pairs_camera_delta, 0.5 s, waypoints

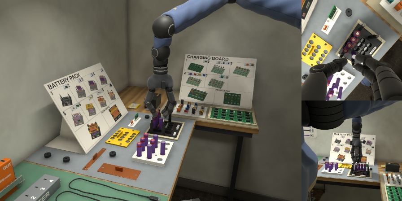R 41 51 1041, 1 94 35, 97 -9 22, 21, tips 0 -24 177, 15 20 178, -15 20 178. Base. Camera 1320, 1 -94 -35

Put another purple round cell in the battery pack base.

position x=-20 y=+26 z=-97 rotation rx=+0.1 ry=+0.1 rz=-0.2 grip=-2 thumb thumb_x=+0 thumb_y=+2 thumb_z=+0 index index_x=+0 index_y=+0 index_z=+0 middle middle_x=+0 middle_y=+0 middle_z=+0 | base forward=+0 left=+0 turn_left=+0.0
